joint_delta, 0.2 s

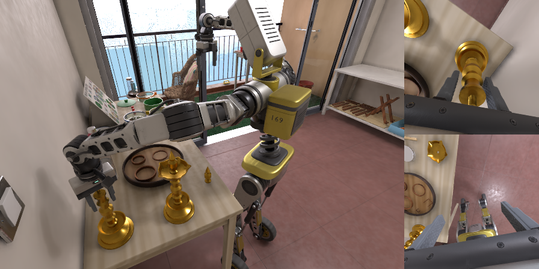R joints 135 19 -103 83 -48 98 -117, 400 -56 417, 0 0 -100, 0 -100 0, 110. L joints 33 114 -61 78 116 -71 141, 217 671 169, 0 0 -100, 9 100 0, 48. Torso joints 467. Base. Camera -308 772 689, 57 -62 -54, -75 -66 -2

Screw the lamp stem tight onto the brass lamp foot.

L470506511498519511728500 B500500500
